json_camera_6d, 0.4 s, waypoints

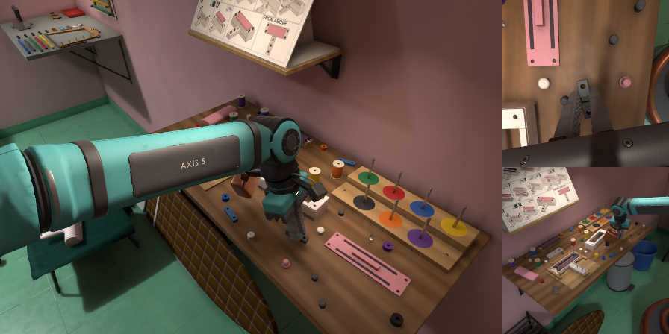R 100 139 684, 27 84 46, -56 53 -64, 13. Camera 588, -3 -78 -63
{"arm": {"position": [0.100, 0.139, 0.684], "rotation": [0.783, 0.085, -0.616, -0.558, 0.533, -0.636], "gripper": 0.013}}

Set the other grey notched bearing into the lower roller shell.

{"arm": {"position": [0.035, 0.035, 0.748], "rotation": [0.915, -0.104, -0.391, -0.249, 0.618, -0.746], "gripper": 0.008}}
